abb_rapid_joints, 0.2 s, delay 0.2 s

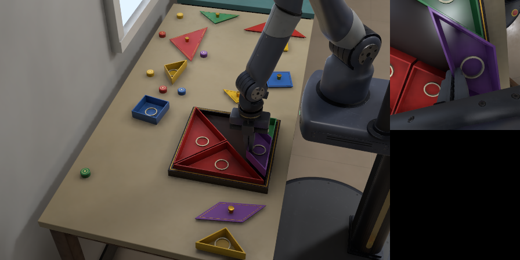R joints -41 44 113 2 24 127, 307 218 76, -3 0 -100, -100 -3 3, 3. Torso joints 582. Base. Camera 164 1215 1075, 22 -70 -68, -96 -28 -2
MoveAbsJ [-40.7,43.9,113.1,2.3,24.3,126.7], vmax, fine, tool0;
g_MoveTo 3.1;
Set_torso [582.3];
Set_base [0.0,0.0,0.0];

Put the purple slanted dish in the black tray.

MoveAbsJ [-40.6,49.9,111.8,3.3,20.0,125.8], vmax, fine, tool0;
g_MoveTo 0.3;
Set_base [0.0,0.2,0.0];
